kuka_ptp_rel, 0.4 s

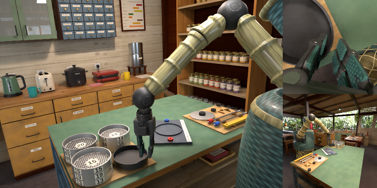R joints 139 -1 54 113 -43 -49 123, 525 186 61, 0 0 -100, -70 -71 0, 24. Torso joints 538. Camera -139 583 529, 83 -49 -27, -52 -85 -6

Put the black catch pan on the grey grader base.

PTP_REL {A1 -0.83, A2 -0.69, A3 -1.16, A4 0.70, A5 -1.16, A6 2.17, A7 0.83}
